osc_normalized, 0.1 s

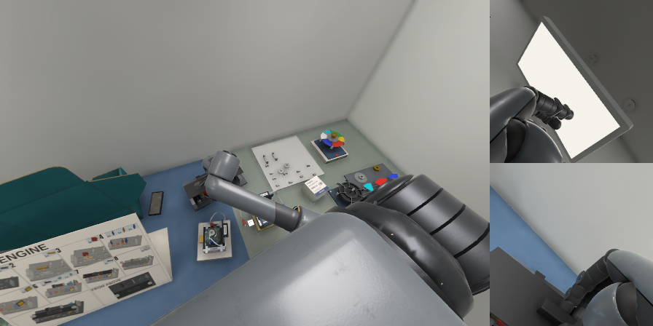R 497 -115 973, 1 -1 -100, 100 3 1, 9, tips 17 33 123, 25 59 124, 6 59 124, -13 42 57. L 368 299 1713, 26 -60 76, -39 -78 -48, 96, tips 17 13 122, 29 -106 123, 6 -107 125, -18 -107 121. Base. Head -30 54. Camera 114 -35 1576, 51 -29 -81, -50 -87 0

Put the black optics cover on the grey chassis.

[-0.003, 0.005, -0.040, 0.000, 0.000, 0.000, 1.00, 0.000, 0.000, 0.000, 0.000, 0.000, 0.000, 0.000, 0.000, 0.000, 0.000, 0.000, 0.000, 0.000, 0.000, 0.000, 0.000, 0.000, 0.000, -1.00, 0.000, 0.000, 0.000, 0.000, 0.000, 0.000, 0.000, 0.000, 0.000, 0.000, 0.000, 0.000, 0.000, 0.000, 0.000, 0.000, 0.000]
